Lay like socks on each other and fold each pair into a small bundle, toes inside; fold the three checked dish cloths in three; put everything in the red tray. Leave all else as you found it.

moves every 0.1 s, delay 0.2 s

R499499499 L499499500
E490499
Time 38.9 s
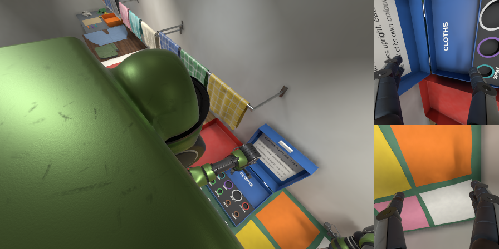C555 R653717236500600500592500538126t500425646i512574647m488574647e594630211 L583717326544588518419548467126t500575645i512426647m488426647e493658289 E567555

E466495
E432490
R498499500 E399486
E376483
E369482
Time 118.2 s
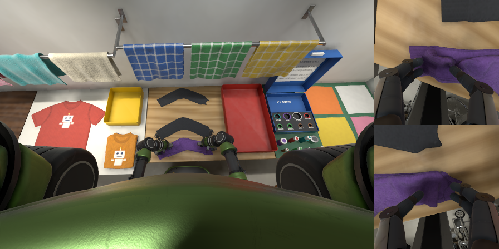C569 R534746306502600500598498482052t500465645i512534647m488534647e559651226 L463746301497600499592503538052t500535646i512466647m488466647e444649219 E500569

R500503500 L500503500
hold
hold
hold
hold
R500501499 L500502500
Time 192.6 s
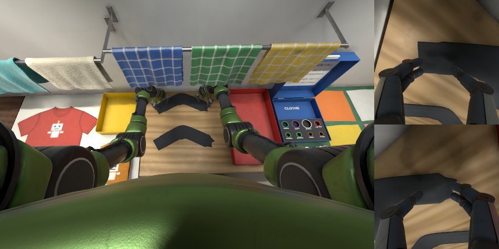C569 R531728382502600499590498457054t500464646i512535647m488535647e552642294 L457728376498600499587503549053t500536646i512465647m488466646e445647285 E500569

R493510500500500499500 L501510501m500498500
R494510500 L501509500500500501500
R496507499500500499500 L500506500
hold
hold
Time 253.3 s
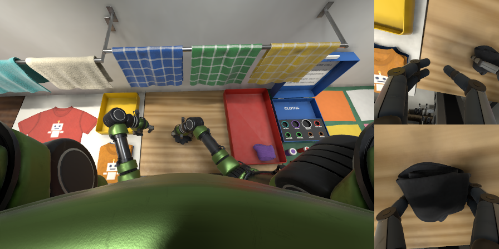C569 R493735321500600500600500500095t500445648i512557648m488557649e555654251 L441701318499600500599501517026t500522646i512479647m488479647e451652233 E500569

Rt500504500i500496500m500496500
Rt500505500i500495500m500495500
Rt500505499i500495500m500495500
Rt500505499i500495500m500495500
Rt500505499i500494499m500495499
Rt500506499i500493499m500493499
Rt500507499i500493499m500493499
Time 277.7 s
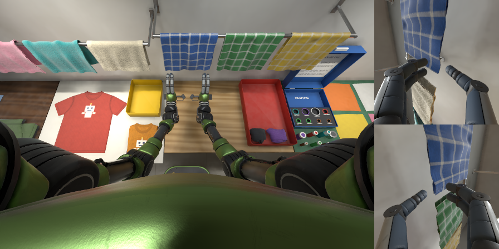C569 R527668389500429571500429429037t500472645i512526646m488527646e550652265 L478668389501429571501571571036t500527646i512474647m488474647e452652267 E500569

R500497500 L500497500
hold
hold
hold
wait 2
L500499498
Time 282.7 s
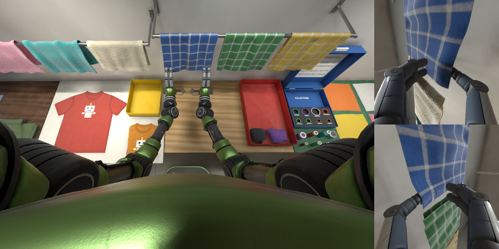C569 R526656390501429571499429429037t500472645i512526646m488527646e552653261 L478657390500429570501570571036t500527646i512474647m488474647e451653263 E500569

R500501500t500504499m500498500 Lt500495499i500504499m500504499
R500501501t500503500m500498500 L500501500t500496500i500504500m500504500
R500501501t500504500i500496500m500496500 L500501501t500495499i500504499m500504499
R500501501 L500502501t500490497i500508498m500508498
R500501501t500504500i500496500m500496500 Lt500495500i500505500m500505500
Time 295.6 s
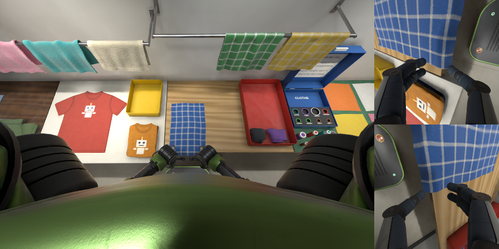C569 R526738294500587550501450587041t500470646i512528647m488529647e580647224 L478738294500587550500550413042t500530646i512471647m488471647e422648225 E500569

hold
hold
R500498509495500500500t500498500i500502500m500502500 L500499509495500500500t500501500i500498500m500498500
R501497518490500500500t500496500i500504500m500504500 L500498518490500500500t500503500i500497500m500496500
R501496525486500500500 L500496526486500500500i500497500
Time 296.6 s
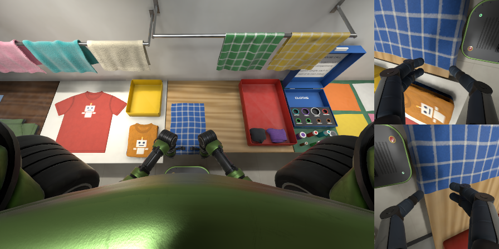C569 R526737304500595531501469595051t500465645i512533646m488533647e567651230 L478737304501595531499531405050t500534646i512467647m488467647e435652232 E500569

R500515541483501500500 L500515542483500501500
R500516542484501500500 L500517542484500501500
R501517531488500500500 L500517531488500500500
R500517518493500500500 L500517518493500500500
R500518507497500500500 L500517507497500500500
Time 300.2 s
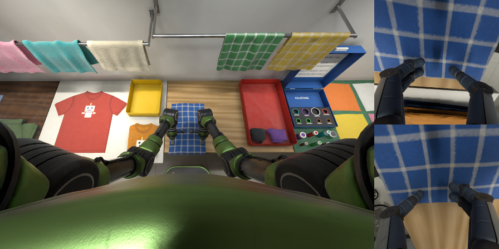C569 R526750323500600502501498600044t500469645i512530646m488530646e550652269 L478750324500600501499501400043t500530644i512471646m488469646e453651270 E500569

Rt500502501 L500501499t500498501i500504501
R500500498i500499501m500499501 Lt500502502i500501501
R500501498t500498502i500500501m500500501 L500502498t500502502
Rt500497501i500501501 Lt500503502i500500501m500500501
R501502499t500497502i500501501 Li500499501
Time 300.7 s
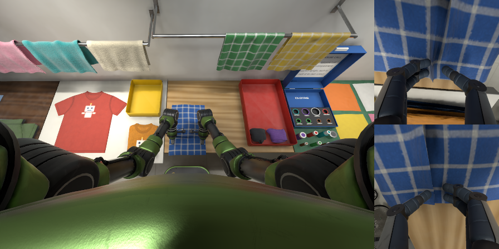C569 R526750323500600502501498600021t500481643i512520645m488520645e550652268 L478750324500600502499502400022t500519643i512480645m488478645e453651269 E500569

hold
Rt500496502i500501501m500501501
Ri500502501m500502501 Lt500504502m500499501
Rt500493501i500505501m500505501 Lt500507502i500495501m500496501
Rt500489502i500509501m500509501 Lt500511502i500491501m500493501
R500502498t500489502i500509501m500510501 Lt500512502i500490501m500492501
Rt500489502i500509501m500509501 L499502498t500513502i500491501m500491501
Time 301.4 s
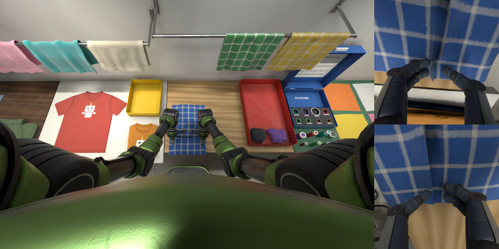C569 R526750324500600502501498600025t500479644i512521646m488521646e550652269 L478750324500600502499502400024t500519644i512479646m488478646e453651270 E500569

R500502498t500490502i500508501m500508501 Lt500512502i500493501m500493501
Rt500490502m500506501 Lt500511502m500494501
Rt500491501i500504500m500505501 Lt500510501i500496500
R500502498t500501500i500498500m500499500 Lt500499501i500502500m500502500
Rt500509498i500492498m500492498 L500502498t500490498i500509498m500508498
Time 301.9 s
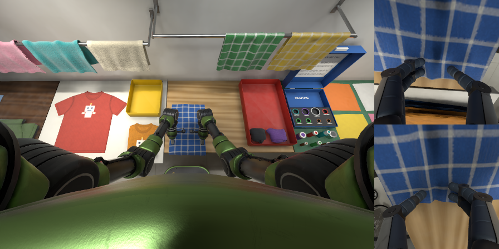C569 R526750324500600502501498600044t500470645i512532647m488531647e550652269 L478750324500600502499502400044t500530645i512469647m488469647e453651270 E500569

Rt500517496i500486497m500487497 Lt500482496i500515497m500514497
Rt500520494i500485496m500484496 Lt500480494i500515496m500515496
Rt500516495i500487497m500487497 Lt500485495i500512497m500513497
Rt500507498i500493499m500493499 L500501499t500511504i500494503m500494503
R501500499t500500502i500498501m500498501 L500501499
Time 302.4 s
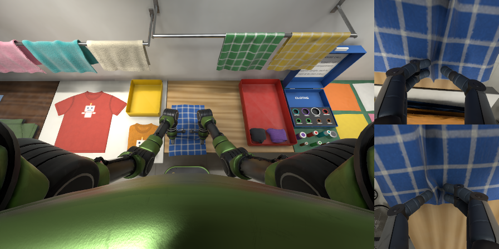C569 R526751323500600502501498600015t500486641i512518644m488519643e550652268 L478751324500600502499502400014t500513641i512482644m488482644e453651270 E500569

R500499499t500497503i500500502m500500502 L500499499i500490503m500490503
Rt500498502 Lt500509503i500493502m500492502
Rt500501501i500498501m500498501 Lt500508502i500494501m500494501
Rt500502500 Lt500508502m500495501
Rt500503500i500498500m500498500 Lt500508502i500496500m500496501
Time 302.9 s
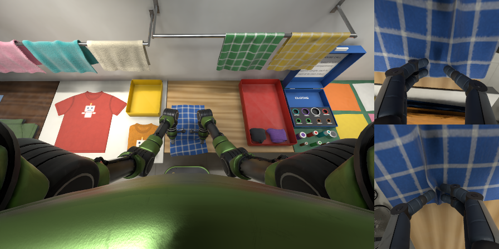C569 R526751323500600502501498600009t500488642i512514645m488515644e550652268 L478750324500600502499502400030t500523645i512476647m488476646e453651270 E500569

Ri500498500 Lt500508502
Rt500500501i500499500 Lt500508502i500499500
Lt500509501i500501500m500497500
Rt500498502i500501501m500501501 L500500497
Rt500498501i500502501 L500497496501500500500t500511501i500498500m500494500
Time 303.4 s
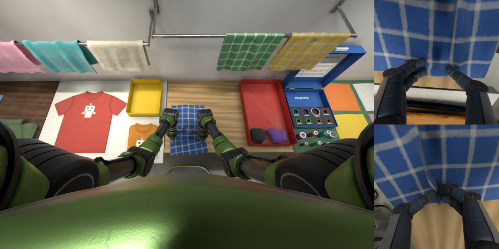C569 R526751323500600502501498600005t500490643i512512645m488513644e550652268 L478750324500600502499502400037t500526646i512472647m488473647e453651270 E500569

Rt500497501 L500497495t500509501i500498500m500497500
Rt500497501 L500498495502500500500t500509500i500495500m500497500
Ri500502501m500502501 L500499495t500500499
L501500496t500500499i500494500m500496500
Rt500498501i500502501 L501500496t500498500
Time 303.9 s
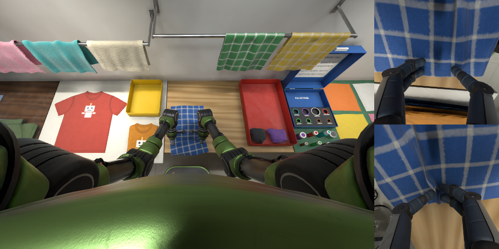C569 R526750323500600502501498600007t500488644i512513645m488513645e550652268 L478749323500600503499503400053t500539646i512470647m488468647e453652267 E500569

Rm500502501 L501500495t500499500
Rt500498501 L500502496
L500503497
L500503499
hold
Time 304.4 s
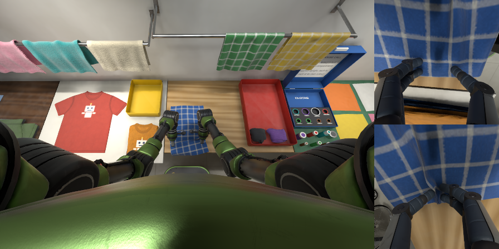C569 R526750323500600502501498600009t500488644i512513646m488514645e550652268 L478750321500600504499504400055t500537646i512465647m488465647e452652265 E500569

L500502499501499500500
hold
Rt500498501
L500502500501500500500t500501500
hold
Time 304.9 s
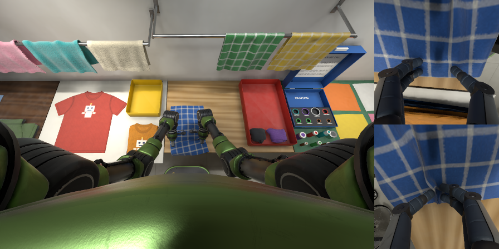C569 R526750323500600502501498600009t500488644i512514646m488514646e550652268 L478750321500600503499503400055t500536645i512465647m488465647e452652266 E500569

hold
L500502499
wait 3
Lt500500501
hold
hold
Lt500499500i500501500m500501500
Lt500494499i500505499m500505499
Lt500495500i500504500m500504500
Lt500495499i500504499m500504499
Lt500500501i500501500m500501500
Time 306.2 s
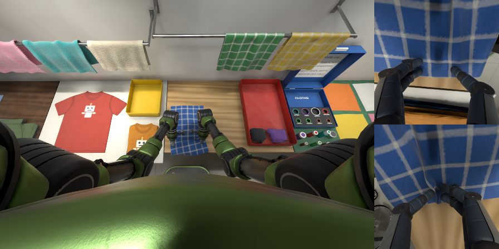C569 R526750323500600502501498600009t500488644i512514646m488514646e550652268 L478750321500600503499503400053t500536645i512466647m488466647e452652266 E500569

Lt500497500i500503500m500503500
Lt500500501i500500501m500500501
Lt500497500i500502500m500502500
Lt500490498i500507498m500507498
Lt500497501i500501500m500501500
Lt500494499i500505499m500505499
L500502500t500502501i500498501m500497501
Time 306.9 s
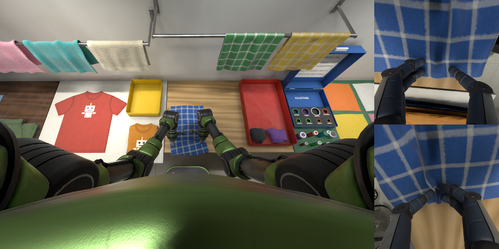C569 R526750323500600502501498600009t500488644i512514646m488514646e550652268 L478750321500600503499503400042t500531645i512472646m488472646e452652266 E500569

Lt500501501i500500501m500500501
Lt500497500i500502500m500502500
Lt500497501i500503500m500503500
Lt500497500i500504499m500504499
Lt500501501i500500501m500500501
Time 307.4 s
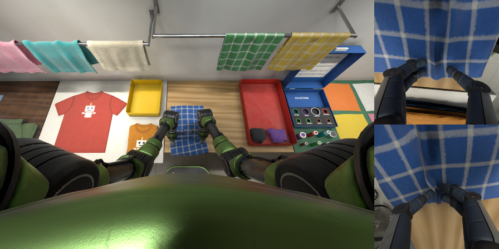C569 R526750323500600502501498600009t500487644i512514646m488514646e550652269 L478750322500600504499504400037t500528645i512473647m488473647e452652266 E500569

Lt500497500i500502500m500503500
L499502499t500490497i500508498m500508498
Lt500483495i500514496m500514496
Lt500483494i500514495m500514495
Lt500487496i500511497m500511497
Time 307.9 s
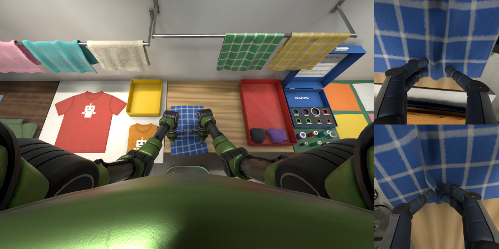C569 R526750324500600502501498600009t500487644i512514646m488514646e550652269 L478750322500600503499503400029t500523644i512478646m488478646e452652266 E500569

L500500500t500509505i500494503m500493503
L500501500i500490504
R500499499 L500499499i500490504
Lt500509503
Lt500508503i500498501m500497502
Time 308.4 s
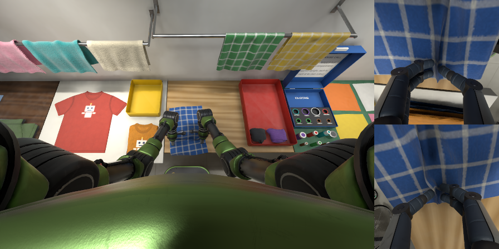C569 R526750323500600502501498600009t500487644i512514646m488514646e550652268 L478750322500600504499504400012t500514643i512485645m488485645e452652266 E500569

Lt500507503m500499501
R500500499 Lt500507502
Lt500507502
hold
Rt500502499i500498499m500498499 L500501498t500507502m500499500
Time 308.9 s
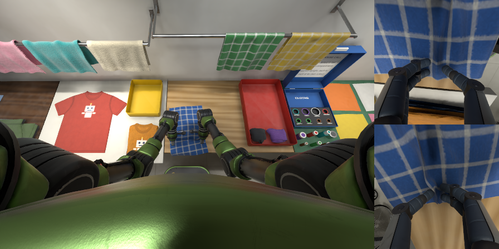C569 R526750323500600502501498600011t500486645i512515646m488515646e550652268 L478750321500600504499504400022t500519645i512480647m488480647e452652265 E500569

Rt500507497i500495498m500495498 L499499497501500500500t500507502
Rt500512495i500491497m500491497 L500497496t500512502i500495500m500496500
Rt500515493i500488496m500488496 L500498495502500500500t500511501
Rt500512494i500490496m500490496 L500499495503500500500t500512500i500492500m500493500
R500500499t500512494i500490496m500490496 L500499494503500500500t500504499
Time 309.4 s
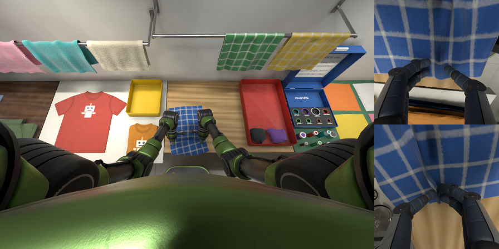C569 R526750323500600502501498600002t500492643i512511645m488511645e550652268 L478749321500600505499505400029t500525647i512479647m488479647e452652264 E500569

L500499494503500500500i500493500m500492500
L500499494i500495500
L500500495502500500500
L500502497t500500499
L500503499
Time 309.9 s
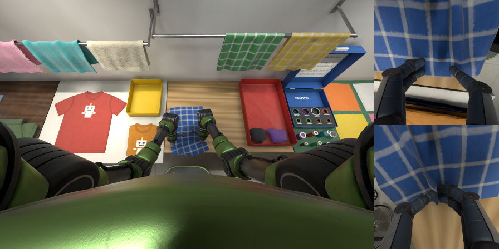C569 R526750323500600502501498600000t500493642i512509644m488510644e550652268 L478749319500600508499508400047t500534646i512470647m488470647e450653260 E500569

hold
hold
hold
hold
hold
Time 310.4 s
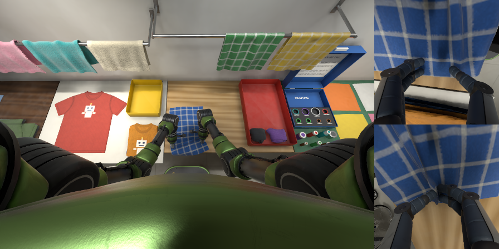C569 R526750323500600502501498600000t500493642i512509644m488510644e550652268 L478749319500600509499509400048t500533645i512468647m488468647e450653260 E500569

R500500500 Lt500500501
hold
hold
Lt500501501
hold
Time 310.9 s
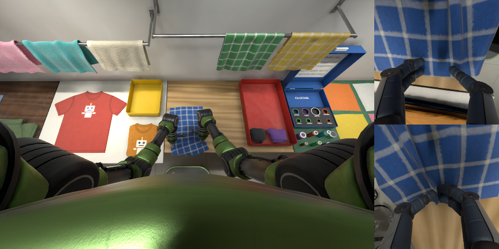C569 R526750324500600502501498600000t500493642i512509644m488510644e550652269 L478749319500600509499509400048t500533645i512468647m488468647e450653260 E500569

L500502499
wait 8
Lt500502501
hold
hold
L500496499500500500500
L500492499t500502500
L500488499
L501487499500501500500i500498499m500499499
L501491496499501500500i500498500
L501496492i500498500m500498500
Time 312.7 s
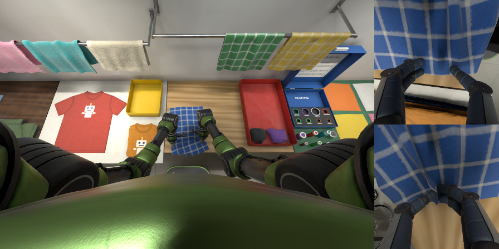C569 R526750323500600502501498600000t500493642i512509644m488510644e550652268 L478747318500600508499508400050t500535646i512468647m488468647e450653258 E500569

L501499490499500500500m500498500
L501501490499500500500i500499500
L501505492
L500509495
L500513497
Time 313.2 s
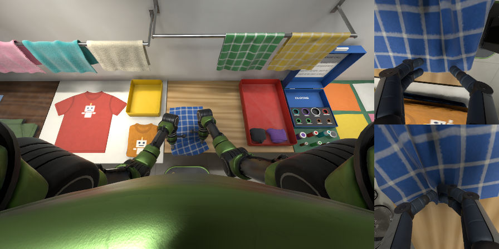C569 R526750323500600502501498600000t500493642i512509644m488510644e550652268 L479745316500600507498507400052t500535646i512466647m488466647e449654256 E500569

L500512499
L500509499
hold
hold
Lt500501500
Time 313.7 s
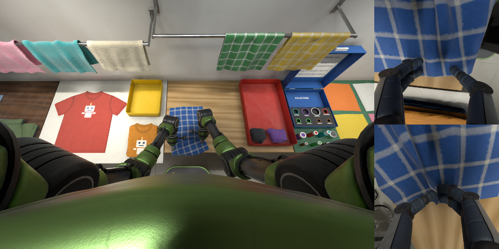C569 R526750323500600502501498600000t500493642i512509644m488510644e550652268 L479750315500600506498506400052t500535646i512466647m488466646e450653258 E500569

hold
hold
hold
hold
L500502499t500502500
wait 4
Lt500501501
hold
hold
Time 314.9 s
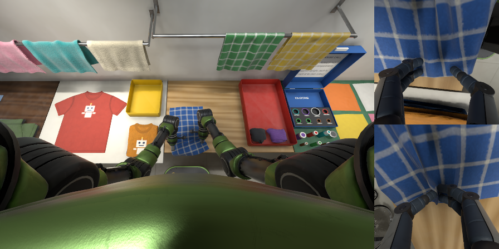C569 R526750324500600502501498600000t500493642i512509644m488510644e550652269 L479750315500600506498506400052t500535645i512466647m488466646e450653258 E500569

L500502499500499500500t500498500i500502500m500502500
Lt500494499i500505499m500505499
L500502501t500489498i500509498m500509498
L500502502500499500500t500483496i500513497m500513497
Lt500485497i500511498m500511498
L500501502t500505503i500497502m500497502
L500500502t500505503i500497502m500497502
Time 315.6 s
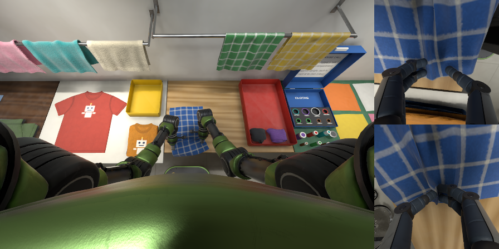C569 R526750324500600502501498600000t500493642i512509644m488510644e550652269 L479750315500600505499505400030t500523643i512476645m488476644e450653259 E500569

L500501502t500501501i500501501m500500501
L500503501t500495499i500507499m500506499
L500503502m500506499
L499502503t500490497i500509498m500509498
L499502503t500487496i500510497m500511497
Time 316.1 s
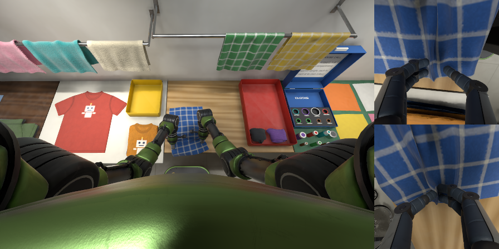C569 R526750324500600502501498600000t500493642i512509644m488510644e550652269 L479750317500600504500504400025t500521643i512479646m488478645e450653261 E500569

L500502503t500487496i500511497m500511497
L500501502t500491497i500508498m500509498
L500501502t500493499i500507499m500507499
L500501501t500496500m500504500
L500501502t500494499i500506499m500506499
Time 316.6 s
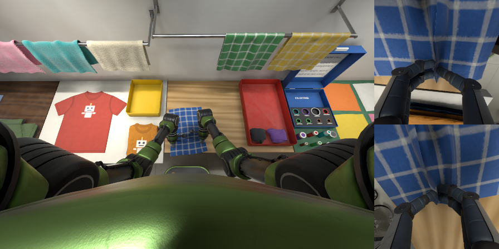C569 R526750323500600502501498600000t500493642i512509644m488510644e550652268 L479751318500600505500505400000t500507639i512490643m488490643e451653262 E500569

L500502502i500507498
L500503503t500492497i500508498m500507498
L500502503t500491497m500507498
L500502503501500500500i500508498
L500502503
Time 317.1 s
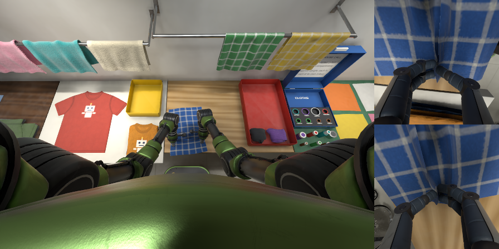C569 R526750324500600502501498600000t500493642i512509644m488510644e550652269 L479751319500600505500505400000t500507641i512491643m488492643e451653264 E500569

Lt500490496i500509497m500508497
L499502503
hold
hold
hold
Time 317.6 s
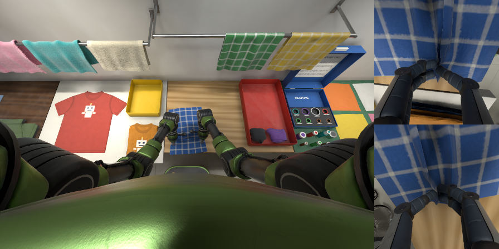C569 R526750324500600502501498600000t500493642i512509644m488510644e550652269 L479751321500600506500506400000t500506641i512492644m488492644e452653264 E500569

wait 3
R500491501502500500500 L499492505501500500500
R501482503505500500500 L499483510503500500500
R501475504507500500500 L499475514504500500500m500509497
R501472505507500500500 L499472513504500501500t500490495i500509496
R500470508508500500500 L499469513506500501500
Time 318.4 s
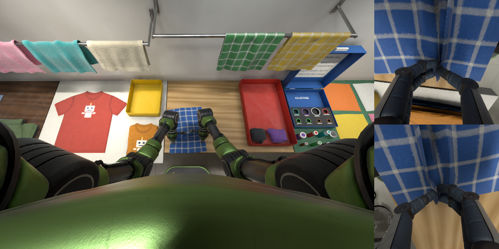C569 R526747324500600505501495600000t500493642i512509644m488510644e550652266 L479748323500600508500508400000t500506642i512493644m488492644e452653264 E500569

R500467512510500500500 L499466515509500500500m500510496
R500465515511500500500 L500465516511501500500
R500464516512500500500 L500464516512500500500
R500464516512500499500 L500464516512500500500
R501464516512500499500 L499464516512500500500
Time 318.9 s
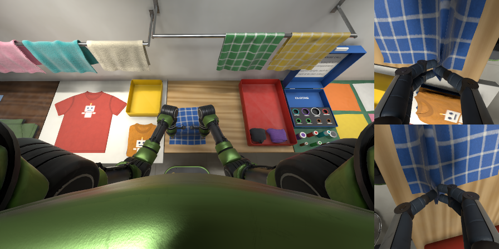C569 R526733330500598519501481598000t500493642i512509644m488510644e553653257 L478734330500598519499519402000t500506642i512493644m488492644e450653259 E500569

R500464516512500500500 L500464516512500500500
R501465516512500500500 L500465516512500500500
R500466515512500500500 L500466514511500500500
R500467514512500500500 L500467514511500500500
R500468512511500500500 L500468513512500500500
